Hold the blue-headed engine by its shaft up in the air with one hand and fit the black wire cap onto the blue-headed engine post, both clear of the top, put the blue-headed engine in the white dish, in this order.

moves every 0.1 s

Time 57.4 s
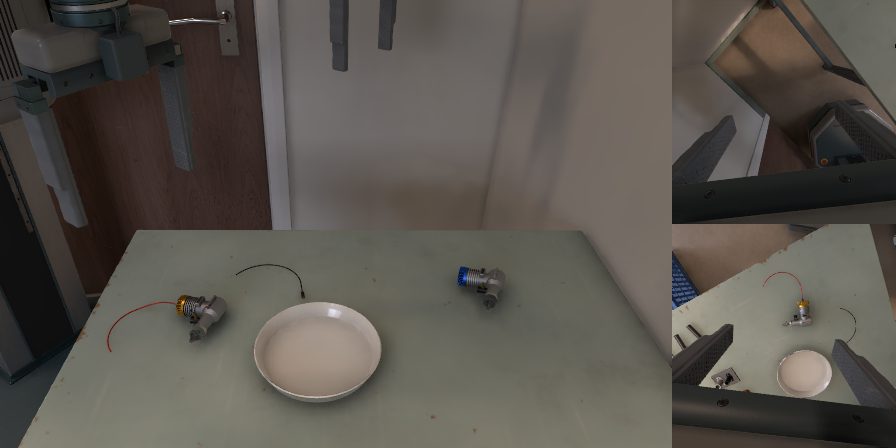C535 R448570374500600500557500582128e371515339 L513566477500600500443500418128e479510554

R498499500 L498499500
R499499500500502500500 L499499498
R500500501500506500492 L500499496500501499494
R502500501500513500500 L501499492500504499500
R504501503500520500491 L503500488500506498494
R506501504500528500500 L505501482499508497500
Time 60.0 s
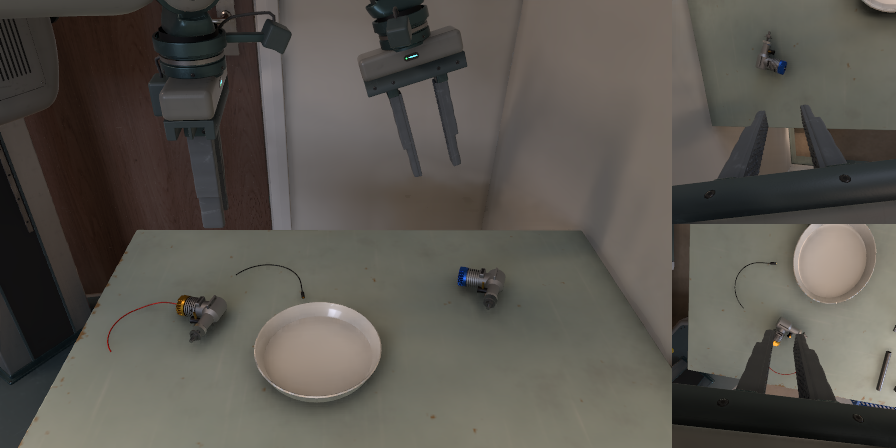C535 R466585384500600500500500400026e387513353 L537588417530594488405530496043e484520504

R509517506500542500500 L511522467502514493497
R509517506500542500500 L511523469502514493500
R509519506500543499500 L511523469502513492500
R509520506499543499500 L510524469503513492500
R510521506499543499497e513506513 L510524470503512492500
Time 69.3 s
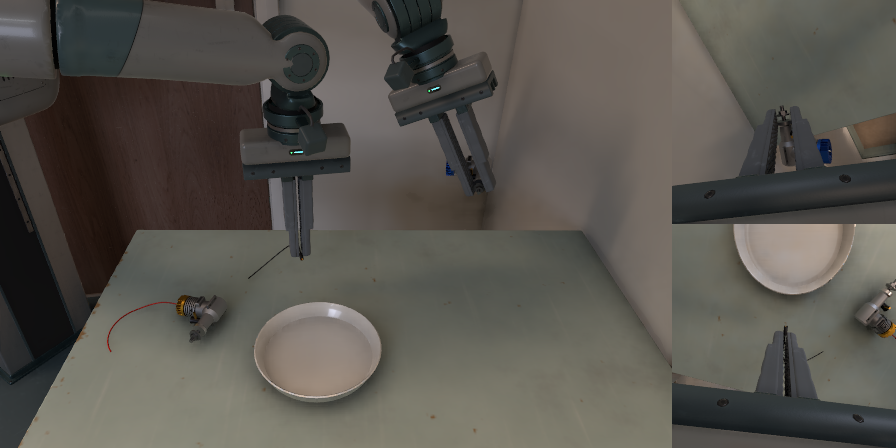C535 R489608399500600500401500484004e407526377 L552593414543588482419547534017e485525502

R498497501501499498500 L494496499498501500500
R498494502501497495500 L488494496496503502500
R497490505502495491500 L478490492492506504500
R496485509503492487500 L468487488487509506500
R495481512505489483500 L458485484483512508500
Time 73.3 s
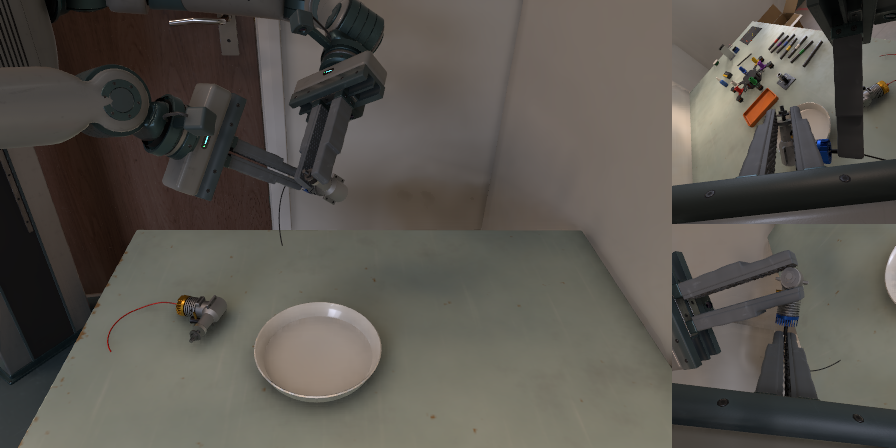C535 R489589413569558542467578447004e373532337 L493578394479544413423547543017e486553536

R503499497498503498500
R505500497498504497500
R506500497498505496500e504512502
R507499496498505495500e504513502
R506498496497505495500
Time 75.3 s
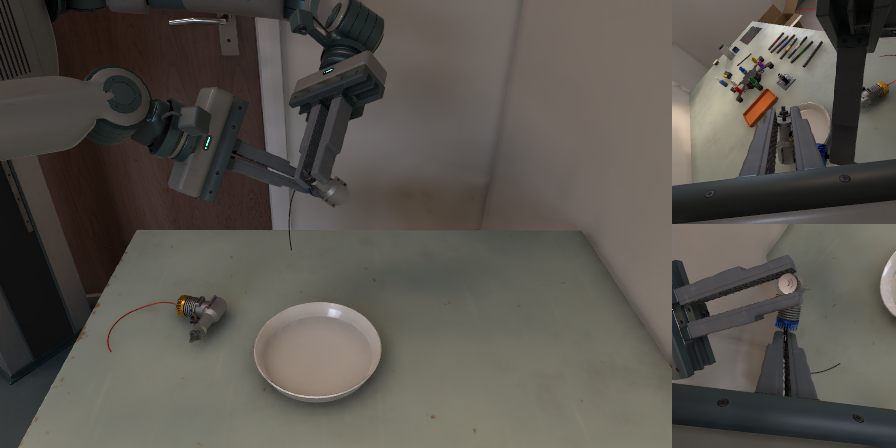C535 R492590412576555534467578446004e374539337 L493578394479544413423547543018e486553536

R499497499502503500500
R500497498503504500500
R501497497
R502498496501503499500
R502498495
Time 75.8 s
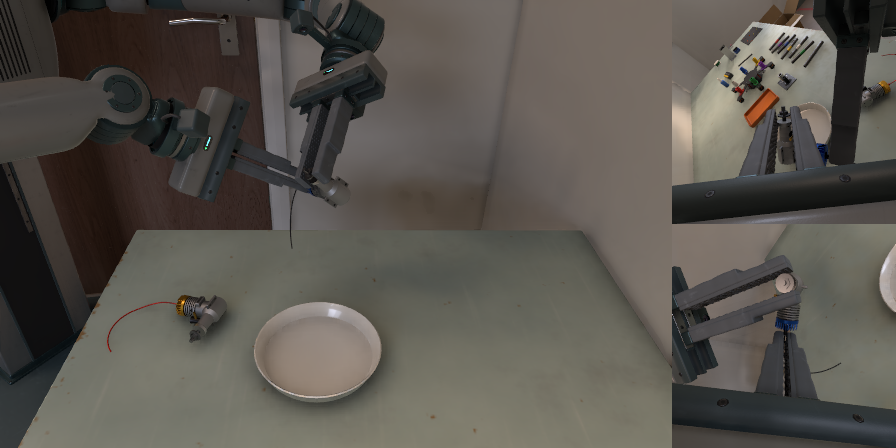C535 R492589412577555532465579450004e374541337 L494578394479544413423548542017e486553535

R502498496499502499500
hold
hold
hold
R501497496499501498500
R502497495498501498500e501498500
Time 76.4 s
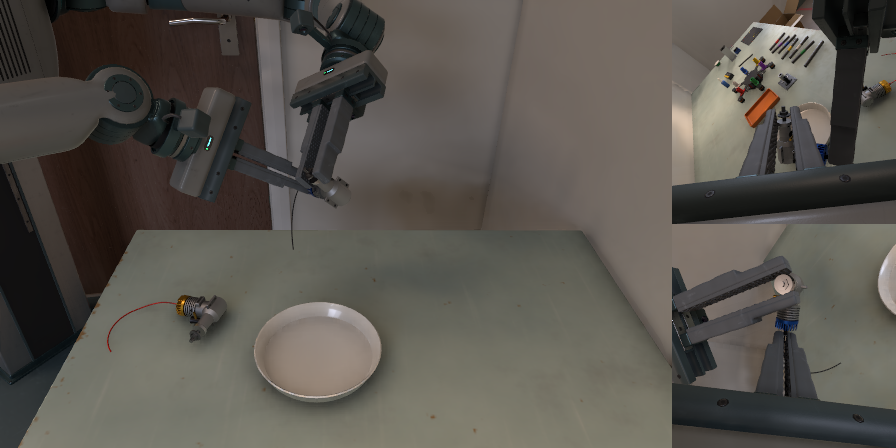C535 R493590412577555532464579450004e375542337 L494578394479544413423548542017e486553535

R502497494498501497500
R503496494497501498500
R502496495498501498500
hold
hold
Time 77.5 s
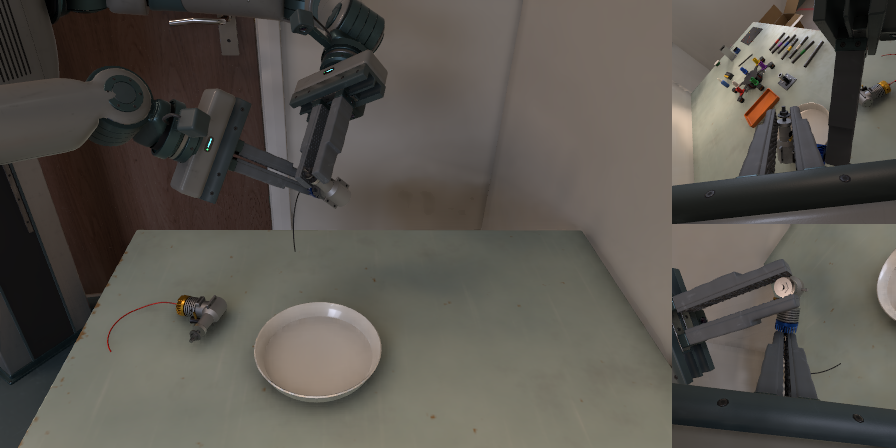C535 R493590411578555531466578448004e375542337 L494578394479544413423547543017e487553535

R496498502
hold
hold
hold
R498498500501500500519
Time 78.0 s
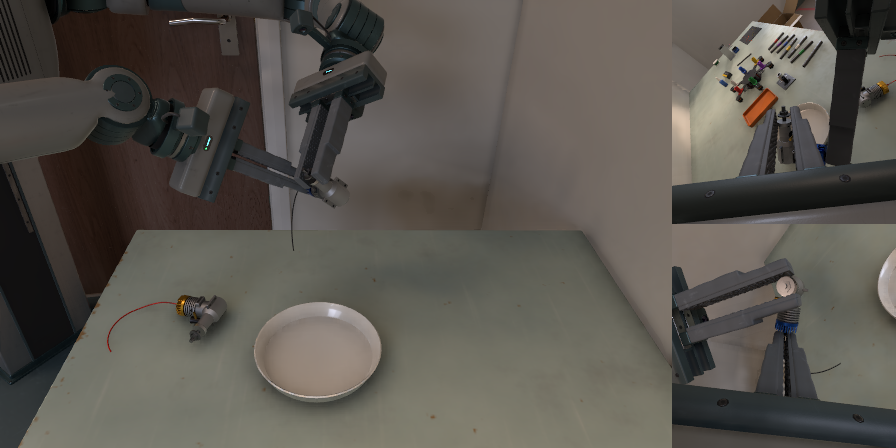C535 R492590412578555531466578448004e375541337 L493578394479544413423547543018e487553536

hold
hold
hold
R498499501
R495498500
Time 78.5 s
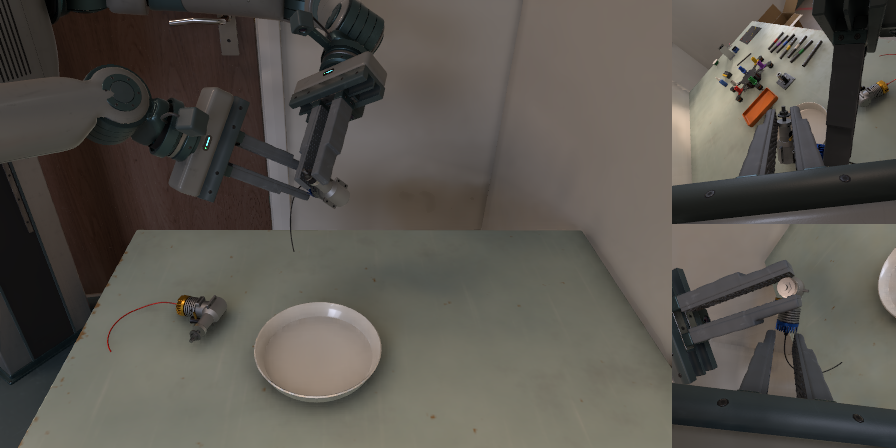C535 R492589412578555531466578448023e375541337 L493578394479544413423547543017e486553536

R490495500
R482490499
R474485499e486492491 L498498499500500499500
R468477499e479485487 L498500496502501497500
R464470498e477478487 L497502491503502495500
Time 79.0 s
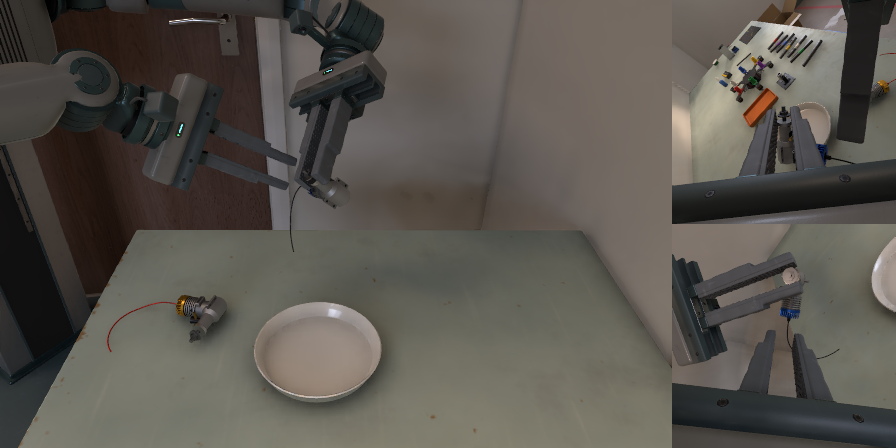C535 R484584411578554531466579448023e370539334 L493578394479545413424548544017e487553535

R463464498e475475487 L496506482507504490500
R464461497e475474488 L496508473509506486500
R470467498e480476492 L495514467512508482500
R478476498 L496520463514508480500
R488486500 L497526462514508479500
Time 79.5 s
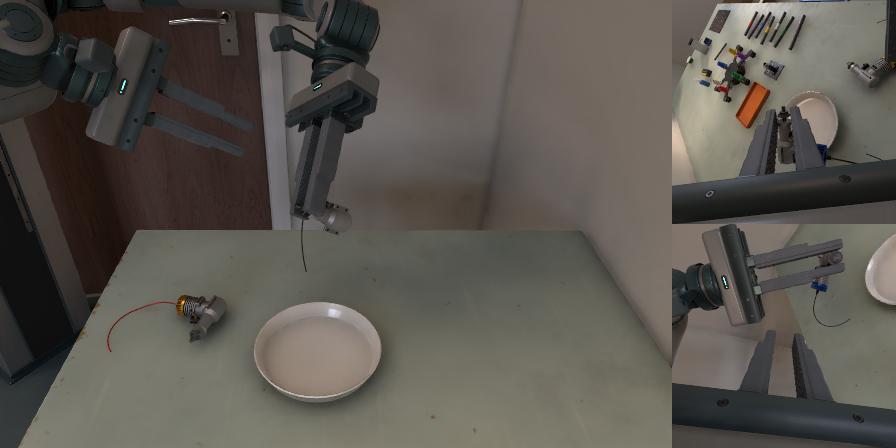C535 R472571410578555531466578449023e360530329 L492585382482562423440555558017e488546520

R494493501 L498531461514508479500
L498537462514509479500
L497541463514509479500e486492435
L497543466513508480500e484494437
L498541469512507481500
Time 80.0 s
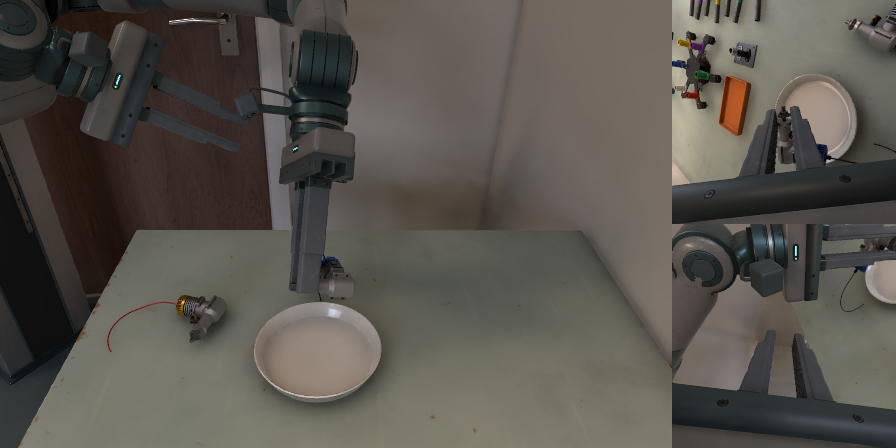C535 R471570410578555531465578449023e359528329 L492601366493579439464555576017e484542494

L499533477509505485500
L499524484506504489500
L499513492504502494500
L499506497
hold
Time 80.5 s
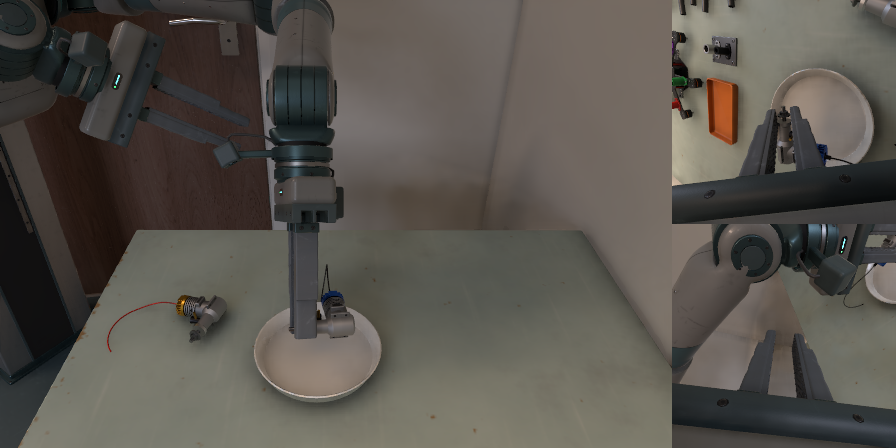C535 R471570410578555531466578449023e359529329 L492609360500584446474552581017e480542481

hold
hold
hold
hold
hold
R500499502 L500498502
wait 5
L499503501
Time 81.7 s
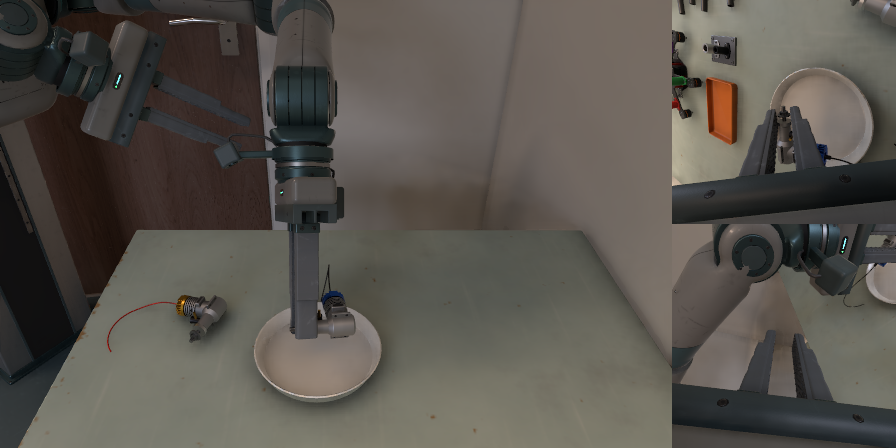C535 R471570410578555531466579449023e359529329 L492609360500584446474552581017e480542481

L499507501
L499516500499500500500
L500522500
L500524500
L500522500
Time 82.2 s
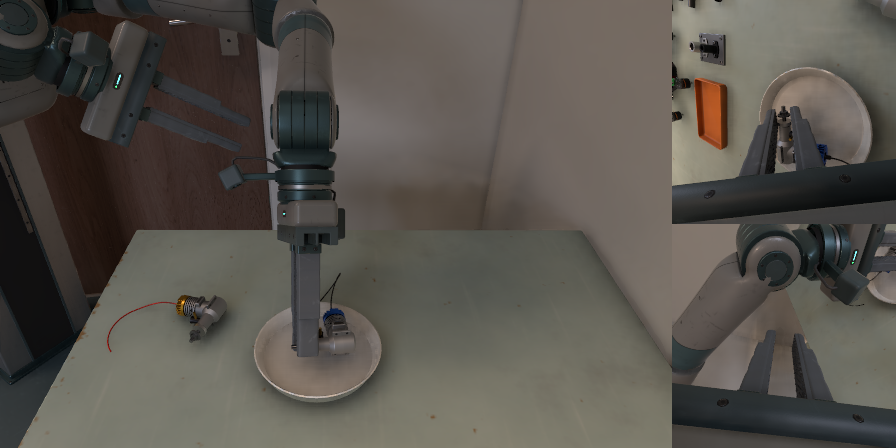C535 R471570410578555531466578449023e359529329 L492617360500584445474553581017e479547481

L499515500
L499509501
hold
hold
hold
hold
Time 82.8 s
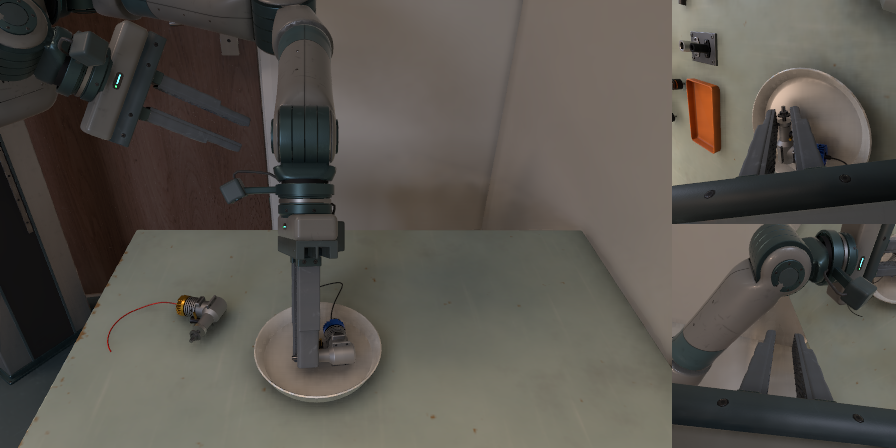C535 R471570410578555531466579449023e359529329 L492621360500584445474553581017e479550480

L499499501500500500510
L499499501500500500508
hold
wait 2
L499496503
L499492505
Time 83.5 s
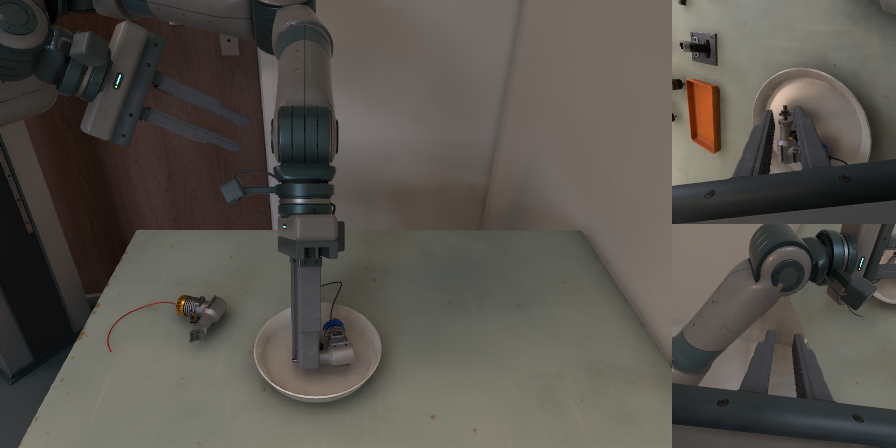C535 R471570410578555531466579449023e359529329 L492621360500584445474553581025e479550480

L500484510e504488507
L499477515e506484513
L499468521
L499461526
L499458527
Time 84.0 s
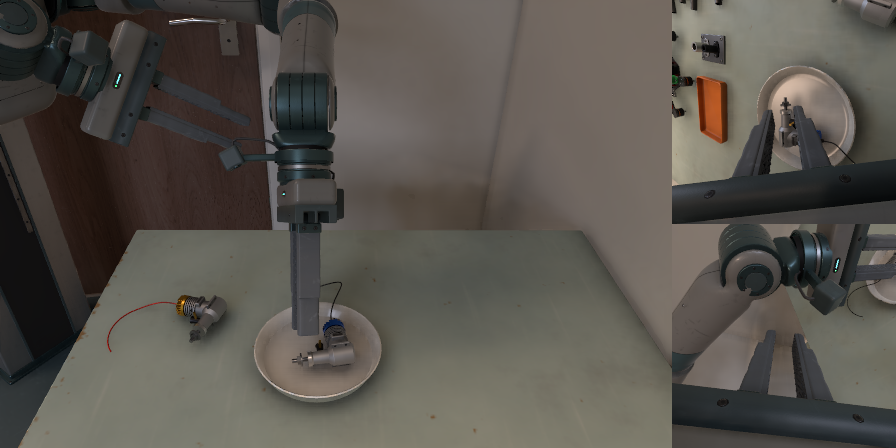C535 R471570410578555531466579448023e359528329 L492611366500584445474553581025e482543487

L500459527
L499467522
L499476516
hold
L499493504
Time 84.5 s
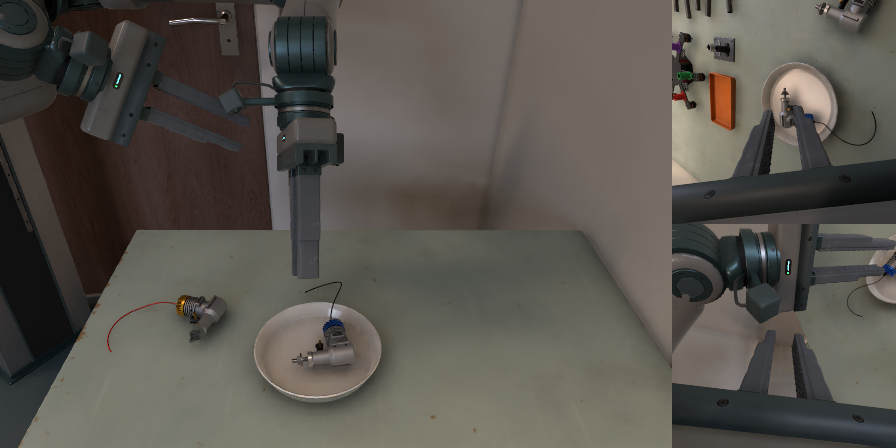C535 R471570410578555531466578448023e359528329 L492599374500584445474553581025e485536496

hold
L499498501
hold
hold
hold
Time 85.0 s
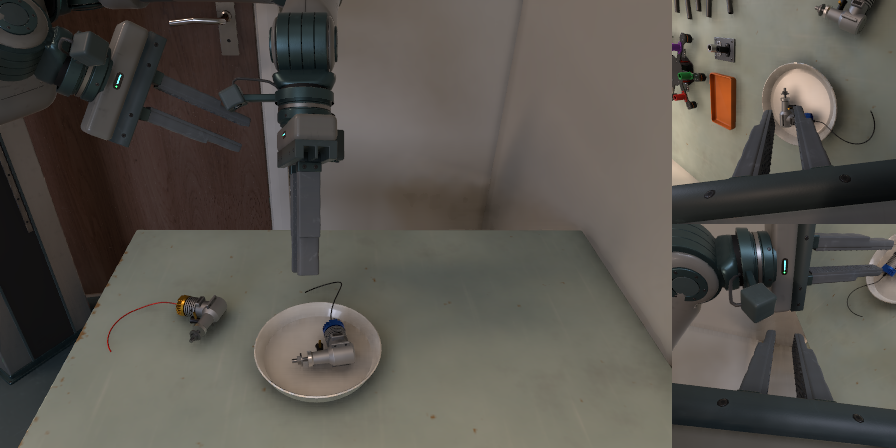C535 R471570410578555531466578448023e359528329 L492598374500584445474553581025e485536496

hold
hold
hold
hold
hold
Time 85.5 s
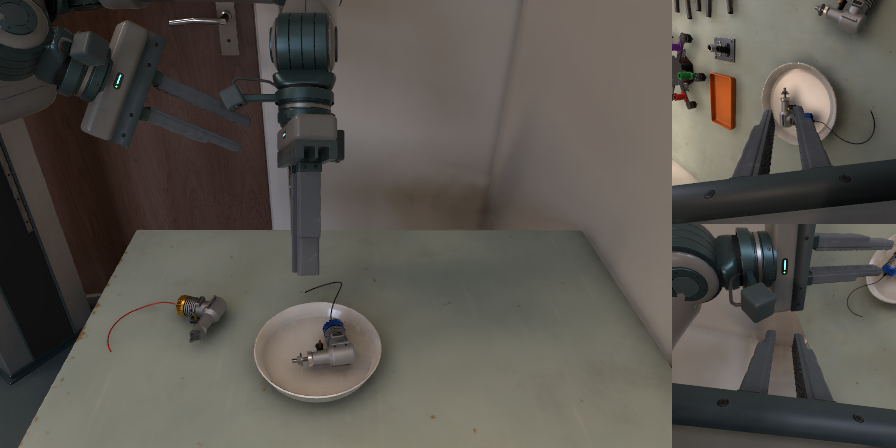C535 R471570410578555531466578448023e359528329 L492598374500584445474553581025e485536496

done
